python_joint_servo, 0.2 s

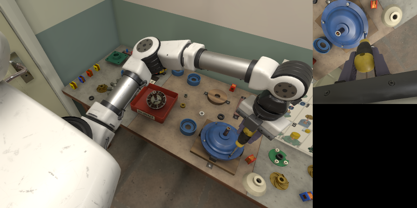R joints -5 107 76 99 71 101 -74, 567 -356 1026, 0 1 -100, -40 -91 -1, 30. Torso joints 574. Base. Camera 199 -266 1499, 54 34 -77, 53 -85 -1
arm.servo_j([-0.084, 1.871, 1.321, 1.724, 1.231, 1.767, -1.294])
arm.gripper.move(0.030)
torso.move(0.574)
base.move(0.000, 0.000, 0.000)

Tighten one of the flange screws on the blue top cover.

arm.servo_j([-0.080, 1.840, 1.307, 1.722, 1.249, 1.789, -0.763])
arm.gripper.move(0.020)
